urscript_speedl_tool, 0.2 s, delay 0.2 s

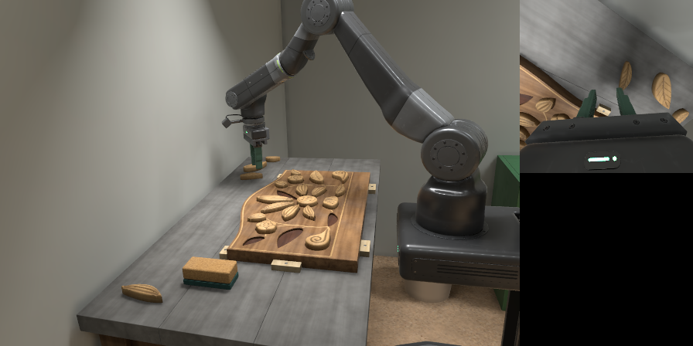R -36 394 1278, 1 100 0, -30 0 95, 37. Base. Camera 1259, -2 32 95, 100 7 0

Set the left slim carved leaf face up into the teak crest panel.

speedl(in_tool([0.022, 0.038, 0.020, 0.00, 0.01, 0.23]), a=5)
rq_move(170)
set_base([0.000, 0.000, 0.00])
